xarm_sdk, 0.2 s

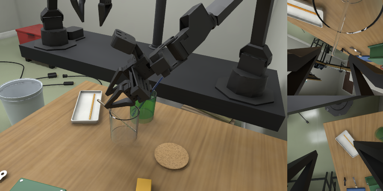R 290 -51 255, 4 -5 -100, -7 100 -6, 66. L 503 151 137, 36 -67 -65, 85 52 -7, 50. Camera 876 402 420, -79 -33 -52, -42 90 6
right.set_servo_cartesian([290.0, -51.5, 254.9, -176.8, 2.1, -175.7])
right.set_gripper_position(850)
left.set_servo_cartesian([502.6, 151.1, 137.2, -173.9, 49.1, 126.0])
left.set_gripper_position(644)

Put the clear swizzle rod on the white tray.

right.set_servo_cartesian([289.9, -51.5, 254.8, -176.8, 2.1, -175.7])
left.set_servo_cartesian([506.2, 144.5, 125.6, -173.4, 49.2, 126.0])
